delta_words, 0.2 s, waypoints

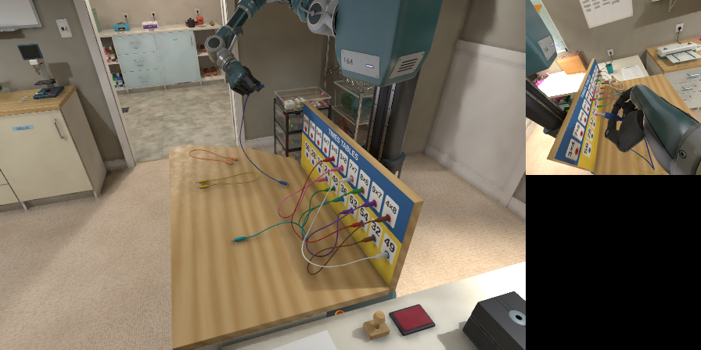R -17 328 1028, 76 65 -3, -4 0 -100, 1, tips 18 34 106, 19 55 108, 6 45 62, -10 43 56, -22 42 51. Base. Camera 689, -2 55 84, 100 4 0

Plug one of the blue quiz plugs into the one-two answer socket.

R right 7 up 71 near 8 ccw 3 tipright 4 close 1t501509495i501491495m500500500r500500500l501499501 B500500500
